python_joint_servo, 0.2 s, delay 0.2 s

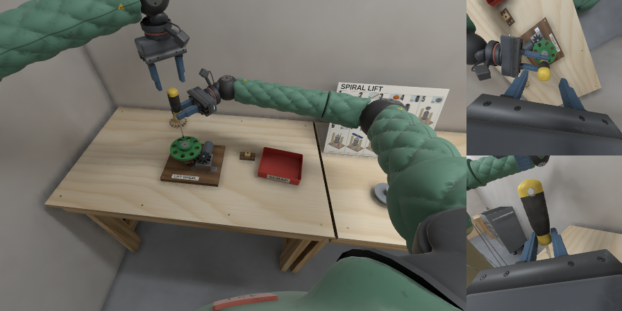R joints 62 43 -74 97 -24 59 -90, 724 -26 282, -35 93 -6, 94 35 0, 26. L joints 90 26 -79 104 -88 101 -81, 720 -28 399, 0 0 -100, -35 94 0, 62. Torso joints 765. Base. Head -18 49. Camera 140 -26 720, 61 -20 -76, -31 -95 0
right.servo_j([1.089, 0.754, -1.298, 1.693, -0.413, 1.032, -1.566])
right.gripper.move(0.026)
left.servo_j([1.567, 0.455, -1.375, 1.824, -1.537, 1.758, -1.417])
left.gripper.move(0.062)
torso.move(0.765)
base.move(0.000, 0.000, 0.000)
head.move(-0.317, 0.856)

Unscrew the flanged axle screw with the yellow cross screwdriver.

right.gripper.move(0.000)
left.servo_j([1.537, 0.463, -1.393, 1.828, -1.570, 1.733, -1.426])
head.move(-0.314, 0.854)
